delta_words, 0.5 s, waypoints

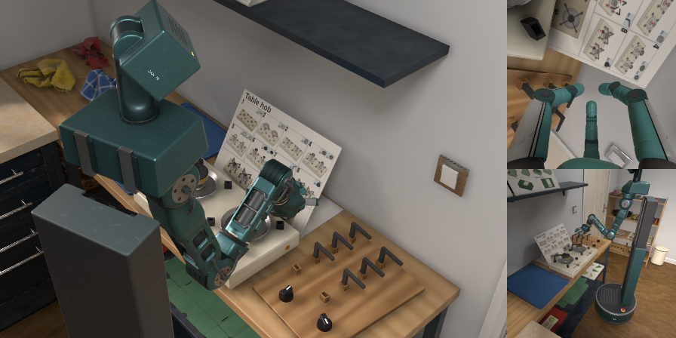R 140 1151 1288, 54 57 63, 52 -81 29, 27, tips 0 -22 152, 19 11 153, -19 11 153. Base. Camera 1343, 0 63 78, 100 0 0

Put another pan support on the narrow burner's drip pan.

R left 35 away 38 tipaway 12 cw 29 tipleft 41 open 1t500499500i500500500m500500500 B500500500
